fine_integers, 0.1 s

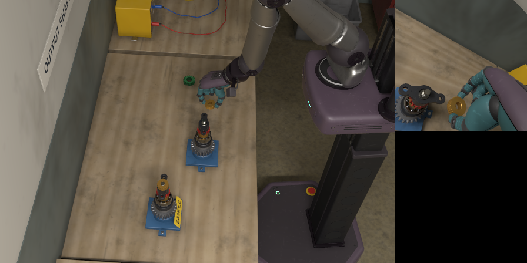R 429 -69 210, 1 0 -100, 92 -39 0, 17, tips 16 24 124, 15 66 125, 7 45 62, -10 42 56, -22 42 51. Base. Camera 576 1091 1536, -6 -62 -78, -100 7 2
42862,-6922,20960,26140,17415,90,1684,1555,2396,12406,1546,6640,12536,671,4520,6226,-985,4216,5618,-2201,4207,5082,0,0,0

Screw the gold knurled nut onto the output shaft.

44622,-2490,22108,25357,18540,71,179,1650,3839,12050,1745,5143,12125,674,4440,6280,-994,4235,5604,-2134,4125,5146,-9,3,0
